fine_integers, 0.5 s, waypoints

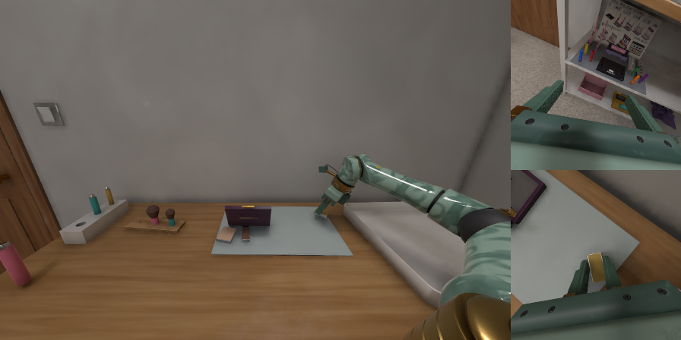R 450 -653 848, 43 3 -90, 7 -100 1, 25. L 393 357 683, 71 -52 -48, -56 -83 7, 110. Base. Head -46 19. Camera 234 -67 1203, 66 -68 -32, -72 -69 0
44974,-65335,84835,-30507,-1135,-6959,2464,39282,35727,68272,23421,-6649,13502,11000,0,0,0,-8038,3285

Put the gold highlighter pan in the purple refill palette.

58754,-51245,86586,-27815,-9141,-6416,2075,39292,35736,68258,23422,-6647,13498,11000,12,5,1,-8035,3286
